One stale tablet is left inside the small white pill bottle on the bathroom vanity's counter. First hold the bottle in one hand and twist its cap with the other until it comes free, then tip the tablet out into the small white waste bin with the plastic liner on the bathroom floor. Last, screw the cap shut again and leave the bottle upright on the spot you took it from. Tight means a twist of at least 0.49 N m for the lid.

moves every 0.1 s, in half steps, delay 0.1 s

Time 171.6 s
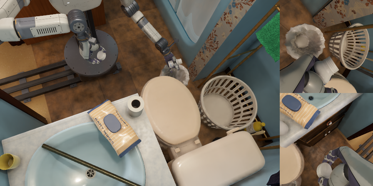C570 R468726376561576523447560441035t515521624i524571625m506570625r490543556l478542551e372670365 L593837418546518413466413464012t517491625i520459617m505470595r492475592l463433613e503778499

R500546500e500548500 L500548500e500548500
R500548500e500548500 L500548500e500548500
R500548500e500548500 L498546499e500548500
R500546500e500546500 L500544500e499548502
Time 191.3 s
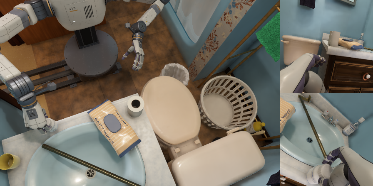C570 R415731293498600501529502404035t514520624i523568625m506571625r490543556l478542551e350700372 L503770392448553433444538574096t515512623i521395624m504394625r487393622l472396602e553770514

R502516501
R502510501t506538487
hold
hold
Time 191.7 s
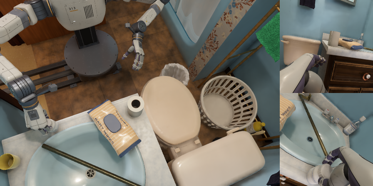C570 R415734294498600501529501404034t516520625i523568625m506570625r490543556l478542551e349701372 L503770392448553433444538574096t515512623i521395624m504394625r487393622l472396602e553770514

hold
hold
hold
hold
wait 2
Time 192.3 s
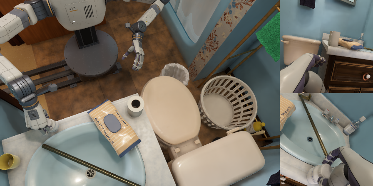C570 R415734293498600501529501404034t516520625i523568625m506570625r490543556l478542551e349701372 L503770392448553433444538574096t515512623i521395624m504394625r487393622l472396602e553770514

hold
Rt503538486m499483493
hold
hold
